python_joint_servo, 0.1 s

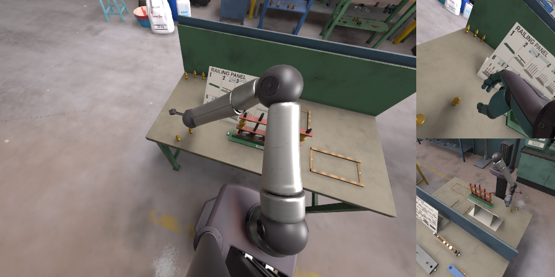R joints -29 56 40 98 78 -52 -56, 416 438 128, 3 7 -100, 99 14 4, 35, tips 15 22 124, 24 72 125, 6 72 125, -10 40 67, -22 39 60. Torso joints 728. Base. Head 25 62. Camera 1 183 834, 43 19 -88, 42 -91 0
arm.servo_j([-0.514, 0.982, 0.699, 1.708, 1.357, -0.907, -0.980])
arm.gripper.move(0.035)
arm.move_thumb(0.015, 0.022, 0.124)
arm.move_index(0.024, 0.072, 0.125)
arm.move_middle(0.006, 0.072, 0.125)
arm.move_ring(-0.010, 0.040, 0.067)
arm.move_little(-0.022, 0.039, 0.060)
torso.move(0.728)
base.move(0.000, 0.000, 0.000)
head.move(0.430, 1.082)

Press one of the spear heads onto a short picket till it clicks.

arm.servo_j([-0.625, 1.090, 0.693, 1.559, 1.441, -0.989, -1.052])
arm.move_ring(-0.010, 0.040, 0.066)
arm.move_little(-0.021, 0.039, 0.059)
